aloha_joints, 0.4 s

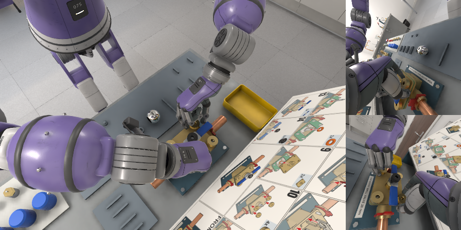R joints 90 31 -77 76 88 -53 -27, 573 -45 99, 0 0 -100, 41 91 0, 21, tips 15 22 125, 15 71 125, 7 44 68, -10 40 61. L joints 93 42 -88 95 103 -45 -79, 502 44 99, 38 -15 -91, 37 93 0, 20, tips 15 -22 124, 16 -70 125, 7 -43 67, -10 -41 60. Torso joints 471. Base. Camera 655 -160 605, -37 30 -88, 66 75 -2
[1.618, 0.731, -1.530, 1.664, 1.800, -0.790, -1.374, 0.21, 0.015, -0.022, 0.124, 0.016, -0.070, 0.125, 0.007, -0.043, 0.067, -0.010, -0.041, 0.060, 1.573, 0.533, -1.348, 1.329, 1.540, -0.932, -0.477, 0.21, 0.015, 0.022, 0.125, 0.015, 0.071, 0.125, 0.007, 0.044, 0.068, -0.010, 0.040, 0.061, 0.471, 0.000, 0.000, 0.000]

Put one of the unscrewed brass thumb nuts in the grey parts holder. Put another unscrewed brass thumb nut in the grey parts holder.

[1.610, 0.712, -1.508, 1.622, 1.853, -0.852, -1.480, 0.12, 0.015, -0.029, 0.124, 0.015, -0.066, 0.125, 0.007, -0.043, 0.074, -0.010, -0.040, 0.067, 1.579, 0.548, -1.371, 1.370, 1.480, -0.897, -0.352, 0.11, 0.015, 0.029, 0.125, 0.015, 0.065, 0.125, 0.007, 0.044, 0.074, -0.010, 0.040, 0.065, 0.471, 0.000, 0.000, 0.000]
